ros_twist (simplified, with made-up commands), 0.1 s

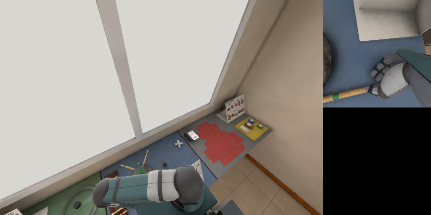R 196 207 25, 46 39 -80, -61 -52 -60, 18, tips 16 30 124, 24 64 125, 7 64 126. Base. Camera 13 133 1166, 65 -35 -67, -48 -88 0

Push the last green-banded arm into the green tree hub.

twist: {linear: {x: -0.002, y: 0.018, z: 0.003}, angular: {x: 0.00, y: 0.00, z: 0.00}}
gripper: {position: 0.018}
thumb: {thumb_x: 0.000, thumb_y: 0.000, thumb_z: 0.000}
index: {index_x: 0.000, index_y: 0.000, index_z: 0.000}
middle: {middle_x: 0.000, middle_y: 0.000, middle_z: 0.000}
cmd_vel: {linear: {x: 0.000, y: 0.000}, angular: {z: 0.00}}
